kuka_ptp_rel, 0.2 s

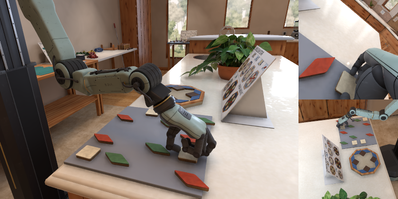R joints 24 24 77 10 -66 -17, 700 -221 930, 0 0 -100, 99 -15 0, 29, tips 22 23 130, 22 90 131, 8 53 88, -13 48 78. Torso joints 772. Base. Camera 692 -722 1297, -20 91 -36, 98 20 -3

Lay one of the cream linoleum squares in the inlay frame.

PTP_REL {A1 -0.19, A2 -0.14, A3 2.13, A4 -0.26, A5 -1.89, A6 0.56}
GRIP(14.3)
SET_thumb({thumb_x -0.1, thumb_y 1.1, thumb_z -0.3})
SET_middle({middle_x 0.0, middle_y 0.1, middle_z -1.3})
SET_ring({ring_x 0.0, ring_y 0.0, ring_z -1.1})
